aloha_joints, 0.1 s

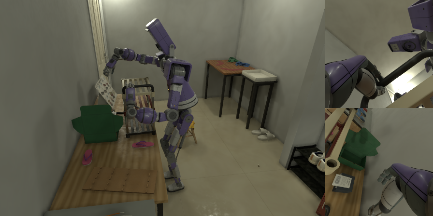R joints 85 67 -51 101 87 -71 -31, 518 -302 426, 29 -19 -94, 57 82 0, 70, tips 15 4 124, 21 90 125, 4 90 125, -12 90 122. L joints 25 23 1 95 -22 82 100, 366 142 440, -6 -99 13, 5 -13 -99, 14, tips 16 -32 124, 22 -61 125, 4 -61 126, -12 -59 122. Torso joints 510. Base. Camera 481 1589 955, -21 -88 -43, -97 24 -1
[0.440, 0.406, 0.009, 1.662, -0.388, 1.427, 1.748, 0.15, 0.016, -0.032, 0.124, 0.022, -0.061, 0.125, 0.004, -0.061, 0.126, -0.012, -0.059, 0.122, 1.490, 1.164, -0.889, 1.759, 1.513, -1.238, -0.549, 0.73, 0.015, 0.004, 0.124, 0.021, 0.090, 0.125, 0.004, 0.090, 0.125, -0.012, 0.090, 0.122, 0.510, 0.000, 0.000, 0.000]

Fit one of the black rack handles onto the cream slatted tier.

[0.442, 0.409, 0.009, 1.661, -0.389, 1.425, 1.751, 0.00, 0.016, -0.038, 0.122, 0.021, -0.057, 0.124, 0.004, -0.059, 0.125, -0.012, -0.057, 0.121, 1.459, 1.189, -0.870, 1.778, 1.484, -1.143, -0.538, 0.60, 0.015, 0.012, 0.124, 0.021, 0.081, 0.125, 0.004, 0.082, 0.125, -0.012, 0.082, 0.122, 0.510, 0.000, 0.000, 0.000]
